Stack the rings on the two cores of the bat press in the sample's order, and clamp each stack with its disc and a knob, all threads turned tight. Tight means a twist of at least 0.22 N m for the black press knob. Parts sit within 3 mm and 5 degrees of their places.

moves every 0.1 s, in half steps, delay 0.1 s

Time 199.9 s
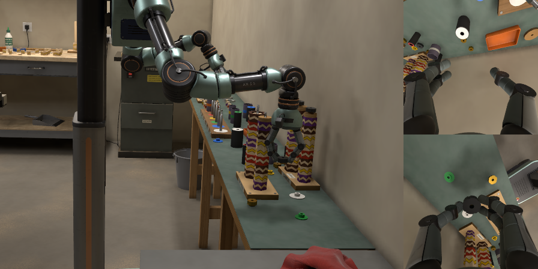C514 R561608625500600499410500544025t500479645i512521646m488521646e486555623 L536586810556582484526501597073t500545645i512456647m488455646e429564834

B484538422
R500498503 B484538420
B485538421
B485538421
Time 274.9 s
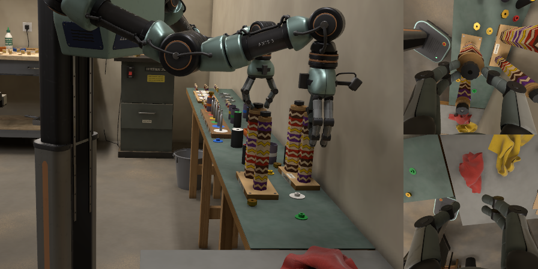C514 R563567528500600500500500400040t500471645i512528647m488528647e490528553 L551580687500600500595500530038t500529646i512473647m488474647e499544743

L496496501499384499500
L496498501499386499500
L496498501499384501500
L497496500499384501500
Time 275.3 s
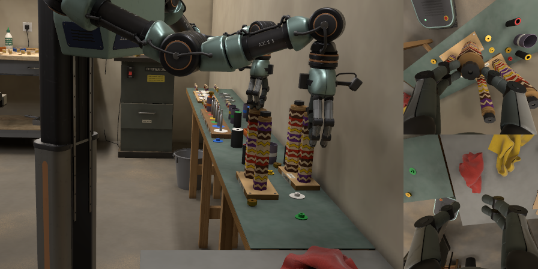C514 R563567528500600500500500400040t500471645i512528647m488528647e490528553 L551580687501600500542500591038t500529646i512473647m488474647e499543744

L496496498500384500500
L496498498500386500500
L494498500500384500500
L496498501500384500500
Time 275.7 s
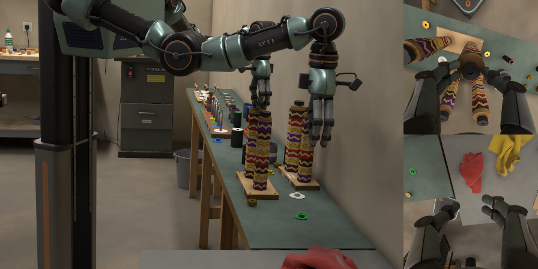C514 R563567528500600500500500400040t500471645i512528647m488528647e490528553 L551580687500600500462500593038t500529646i512473647m488474647e499543744

L494496500500386500500
L496496498500382500500
L496496498500384500500
L497498500500384500500
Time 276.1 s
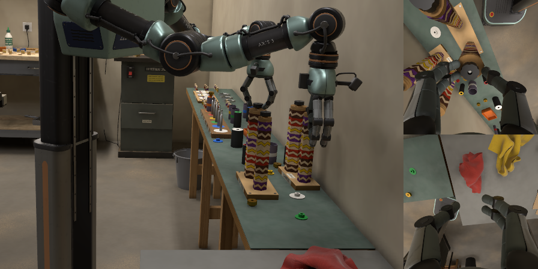C514 R563567528500600500500500400040t500471645i512528647m488528647e490528553 L551580687500600500406500535038t500529646i512473647m488474647e499543743

L497498500500384500500
L497498500499382499500
L499498499499384499500
L497496500500384500500
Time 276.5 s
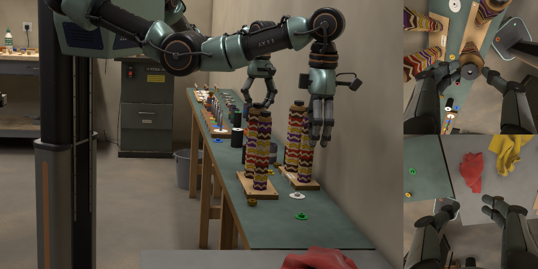C514 R563567528500600500500500400040t500471645i512528647m488528647e490528553 L551580687500600499411500455038t500529646i512473647m488474647e499543744

L499496499500386500500
L499498499500384500500
L497498500500384500500
L497498500500382500500
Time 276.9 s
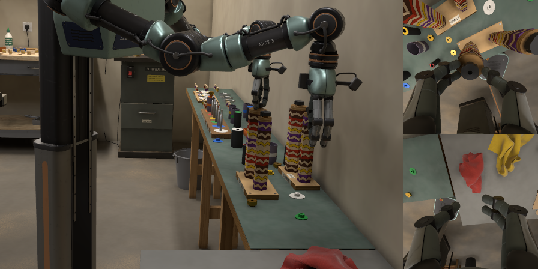C514 R563567528500600500500500400040t500471645i512528647m488528647e490528553 L551580686501600500472500404038t500529646i512473647m488474647e499544743

L497496500500392500500
L497498500500432500500
L497498500500472500500
hold
